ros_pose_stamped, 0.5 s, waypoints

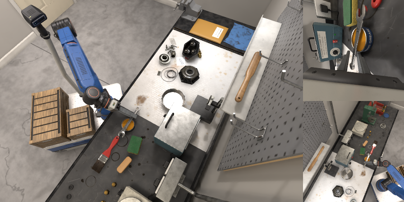R 511 -412 33, 72 -46 -52, -38 38 -85, 28. Camera 556 -807 1025, 8 42 -90, 97 -25 -3
pose: {position: {x: 0.5111, y: -0.4121, z: 0.0329}, orientation: {x: -0.375, y: 0.788, z: -0.413, w: 0.258}}
gripper: {position: 0.0280}

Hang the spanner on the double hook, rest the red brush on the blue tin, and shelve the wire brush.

pose: {position: {x: 0.5106, y: -0.4124, z: 0.0331}, orientation: {x: -0.371, y: 0.790, z: -0.416, w: 0.256}}
gripper: {position: 0.0000}
